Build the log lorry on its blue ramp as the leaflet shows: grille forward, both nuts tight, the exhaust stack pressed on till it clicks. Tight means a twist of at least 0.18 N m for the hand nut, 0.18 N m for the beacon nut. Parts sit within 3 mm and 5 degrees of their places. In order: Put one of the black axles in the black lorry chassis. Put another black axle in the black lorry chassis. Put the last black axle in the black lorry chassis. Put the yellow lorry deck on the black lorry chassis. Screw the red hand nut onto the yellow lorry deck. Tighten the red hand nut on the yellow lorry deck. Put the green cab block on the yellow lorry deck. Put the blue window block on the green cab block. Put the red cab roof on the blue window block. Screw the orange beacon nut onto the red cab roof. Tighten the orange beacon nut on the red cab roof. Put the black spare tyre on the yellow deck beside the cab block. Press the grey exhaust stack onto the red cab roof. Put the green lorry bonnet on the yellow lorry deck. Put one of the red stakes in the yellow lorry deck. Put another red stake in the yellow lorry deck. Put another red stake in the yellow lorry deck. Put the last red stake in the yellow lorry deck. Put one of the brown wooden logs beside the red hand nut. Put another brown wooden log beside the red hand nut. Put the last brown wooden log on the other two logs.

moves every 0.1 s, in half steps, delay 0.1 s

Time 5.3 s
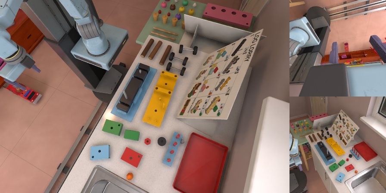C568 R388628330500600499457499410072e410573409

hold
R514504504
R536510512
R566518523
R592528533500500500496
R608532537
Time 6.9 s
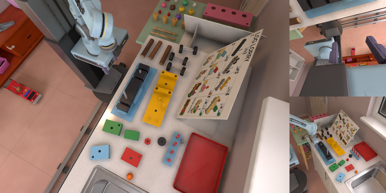C568 R462649355500600499457499410064e418571420

R615534539500500500495
R613532539
R614534537
R614536537
R614534537
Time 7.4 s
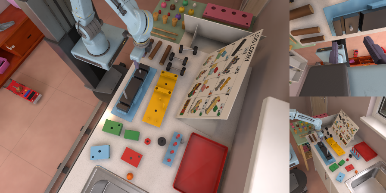C568 R493659366499600499457499410059e433575414

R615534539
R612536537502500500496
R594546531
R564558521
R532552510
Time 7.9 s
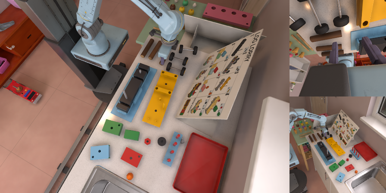C568 R522670375499600500457500410055e455584409

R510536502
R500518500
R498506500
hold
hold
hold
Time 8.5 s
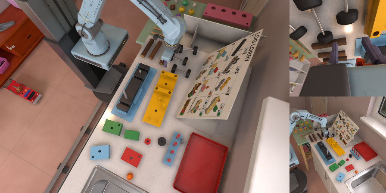C568 R524677376499600500457500410055e460588408

R516496490
R538494480
R562494467
R579490459498500498500
R587488453
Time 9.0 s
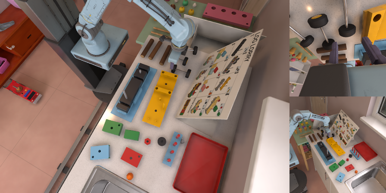C568 R534676371499600500457499410055e466592405

R587488453
R572500463
R548510475
R524514488
R508516496
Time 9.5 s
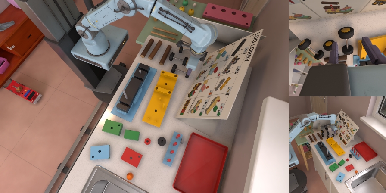C568 R553675361500600499458499409055e480608398

R500508500
hold
hold
R500500500
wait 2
R500516502
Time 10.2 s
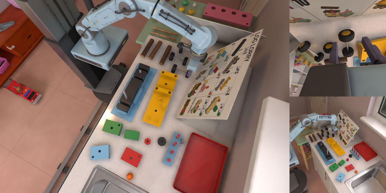C568 R553677361500600499457499409055e481610398

R500534502
R500544502
R500544500
R498534498
R498522496
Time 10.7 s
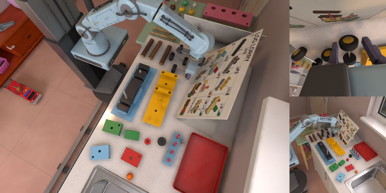C568 R553686361500600499458499409055e483612397

hold
R500502498
R500500500500502498460
R500500500500502498460
R500498500500500500460
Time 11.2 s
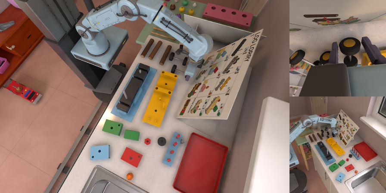C568 R553688361501600499457499410051e483612397

R500500498500500500460
R500500500500500500490
R500500500500500500490
R500500500500500500490
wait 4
R500476500
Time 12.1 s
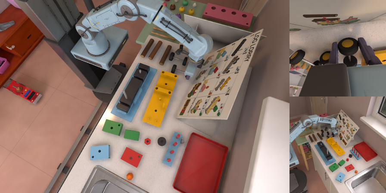C568 R553688361501600499457500410046e483612396

R496450498
R480422496
R460408491
R430418483
R406442479
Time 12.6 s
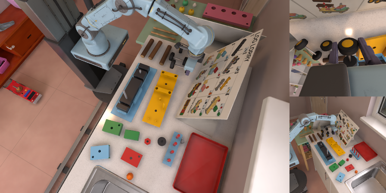C568 R548673360501600499457499410046e477605398

R392466475
R386480473500502502500
R382488474
R382492476500502500500
R384502473
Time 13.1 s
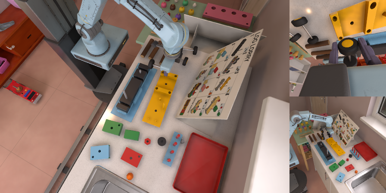C568 R519663353501600499456500410046e456588400

R394514475500502502500
R426538483
R462554492
R486548496
R496526498
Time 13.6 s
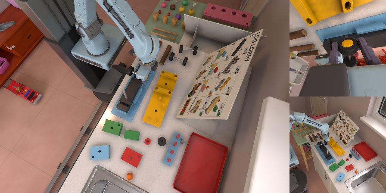C568 R496671347501600499455499411046e444582400

R500510500
R500504500
hold
hold
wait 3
R500508500
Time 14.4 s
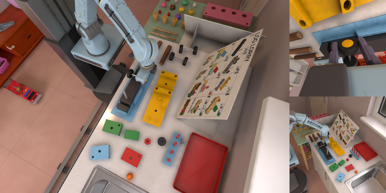C568 R495674347501600499455499411046e445583399

R500518500500502500500
R500520500
R500520500
R500526500
R500532500
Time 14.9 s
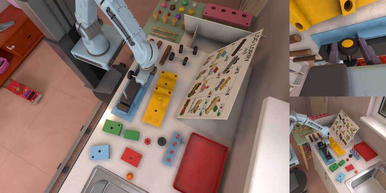C568 R495678347501600499454499411046e447584398

R500528500
R500520500
R500510500
hold
hold
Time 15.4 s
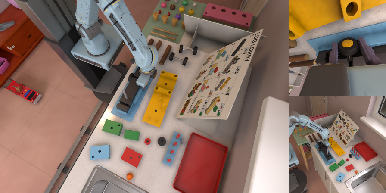C568 R495685347500600499454499411046e449586395

hold
hold
R500500502
R502500502500500500510
R502500502500500500505
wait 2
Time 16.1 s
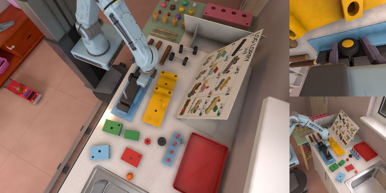C568 R495685347501600499454499411051e449586396

hold
hold
R500476500
R502452504
R516438522
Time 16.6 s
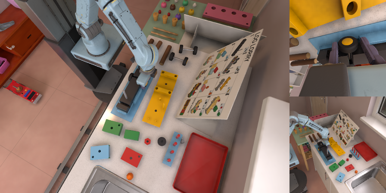C568 R495681347501600499454499411051e448585396

R535442542
R557468565
R573496583
R581510593500498500500
R579510593
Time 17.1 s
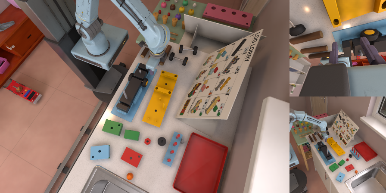C568 R509673364501600499454499411051e449583405

R579510593
R579512591502498500504
R567510577
R551508559
R530510536500500500500
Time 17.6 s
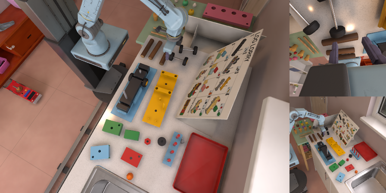C568 R529675387501600499455500411055e460586413

R512512516
R502508502
R500502500
hold
hold
hold
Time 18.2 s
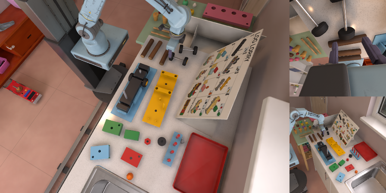C568 R532677391501600499455500411055e463588414

R502516500
R502534500
R502546500
R500544500
R498534498
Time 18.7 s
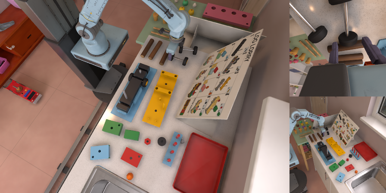C568 R532684391501600499455500411055e466590413

R498522496
hold
hold
R500500500500500500460
R500500500500500500460
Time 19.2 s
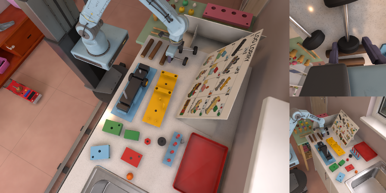C568 R532688390501600499455500411055e468591412

R500500500500500500460
R500500500500500500460
R500500500500500500490
R500500500500500500490
R500500500500500500490
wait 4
R498476498
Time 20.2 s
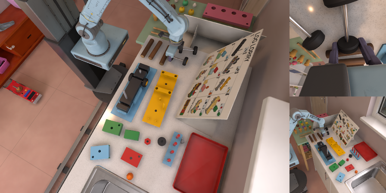C568 R532688390501600499455500411046e468591412

R492452496498500502500
R464436484488498506500
R436436473480498510500
R407450461472500514500
R391474453466500516500
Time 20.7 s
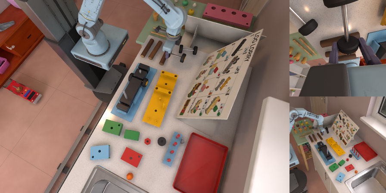C568 R524676387497600491456491411046e459585416

R385486449464498518500
R381486450464498520500
R385486451464498518500
R387492451464498518500
R416516463472500514500
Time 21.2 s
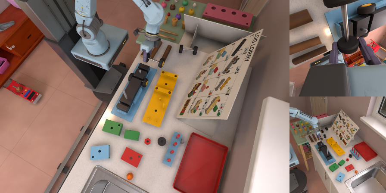C568 R494670373482590460461456419046e444577423

R448538479482500508500
R476538490492500504500
R492524498
R500514500
hold
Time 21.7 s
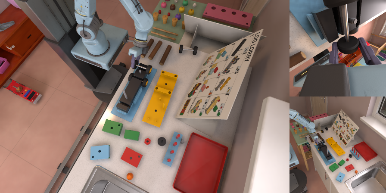C568 R481677368476582448464443426046e444577424

hold
hold
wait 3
R500508500498500500500
R502516500
R502520502
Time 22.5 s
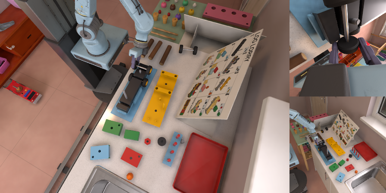C568 R481678368476582448464442427046e445577424

R500520502
R500526500
R500532498
R500528500
R500518500
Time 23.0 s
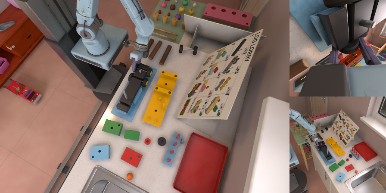C568 R481685368476582447465442427046e451580423

R500510500
hold
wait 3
R500500502
R502502502500500500510
R502502502500500500506
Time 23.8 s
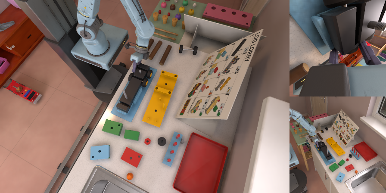C568 R481688368476581447464442427046e453581423

hold
R500500500
hold
hold
hold
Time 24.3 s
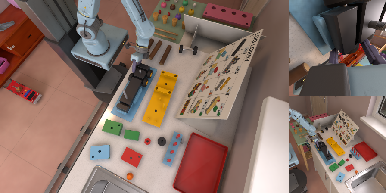C568 R481688368476581447464442427052e453581423

hold
hold
hold
R506482512
R512458524
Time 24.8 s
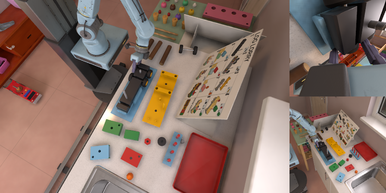C568 R481688368476581447464442427052e453581423

R522430526504498498500
R536420524508496498500
R566448535518492494500
R599488549526488490500
R615506555530488488500
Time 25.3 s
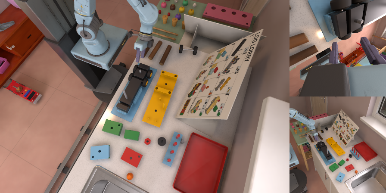C568 R490672376480586452465448422052e444576426

R615508559532488488500
R617510559532486490500
R617510559532486490500
R615510559532486490500
R613508559532486490503
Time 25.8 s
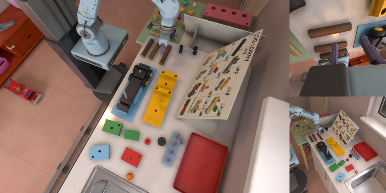C568 R521674392493597477473476407052e457583422

R599508549528488492500
R574506537522492494500
R544510523514496496500
R518514510
R504508502
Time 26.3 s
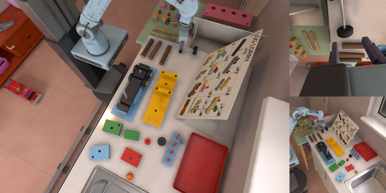C568 R544676404500600499481499402055e470592418

hold
hold
hold
hold
R500518500
R500536500
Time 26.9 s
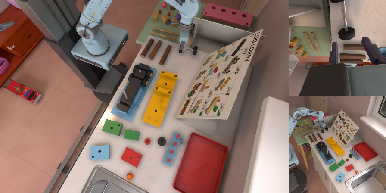C568 R545677404501600499481499402055e471593417

R502546500
R500544498
R500534496
R498522494
hold
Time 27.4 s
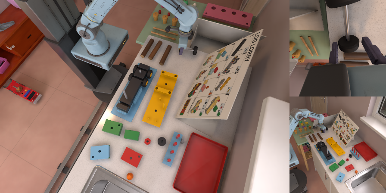C568 R545688403501600499481499402055e474596416

hold
hold
R500500500500500500460
R502500500500500500460
R500500500500500500460
R500500500500500500460
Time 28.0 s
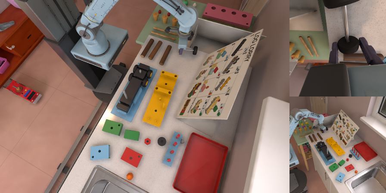C568 R545689403501600499481499402046e475596416

R500500500502500500490
R500500500502500500490
R500500500500500500490
hold
hold
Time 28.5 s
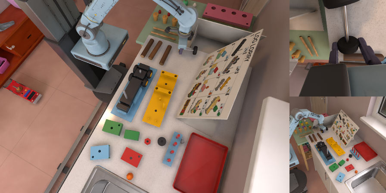C568 R545689403501600500481500402046e475596416

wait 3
R500476500
R496448496
R476428478502502500500
R453424457506504500500
R431438435510506498500
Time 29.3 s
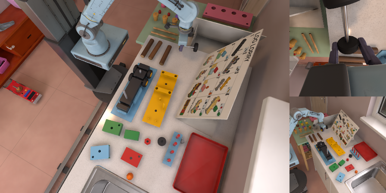C568 R543679401501600500480500402046e470592416

R417454423512506498500
R413464419514506498500
R413466419514508498500
R411464417512508496500
R413464419512508496500
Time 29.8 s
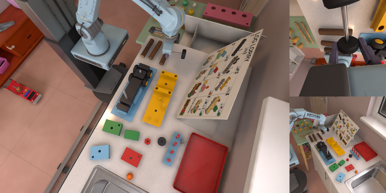C568 R521666381504599511474512404046e451583408

R413464417512508498500
R413464415512508498500
R413464417512508496500
R413466419512508496500
R413464417512508496500
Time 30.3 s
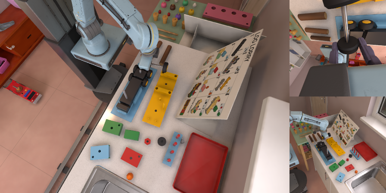C568 R497656358508597522468523408046e438580401

R413464417514506496500
R411464415514508494500
R413470415512508494500
R415488419510508496500
R419512421510508496500
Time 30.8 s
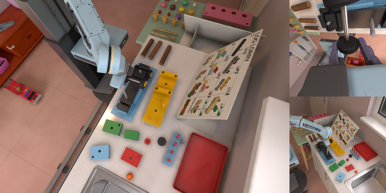C568 R473646335515593532463536414046e430582390

R441558443508504496500
R468598470506502498500
R490604490
R496586498
R500558500
